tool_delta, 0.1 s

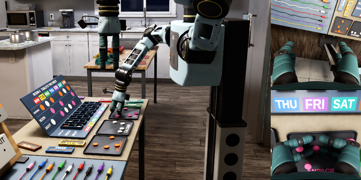R -106 567 1597, -20 98 3, 14 0 99, 12, tips 19 -14 109, 19 14 109, -19 14 109, -19 -14 109. L -77 172 963, 0 100 0, -4 0 100, 112, tips 19 66 131, 19 -66 131, -19 -66 131, -19 66 131. Base. Camera 572, 0 26 96, 100 1 0

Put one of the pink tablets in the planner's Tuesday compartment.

R500500501500500500496t500502499i500497498m500497498r500503498 L500500500500500500500 B500500500
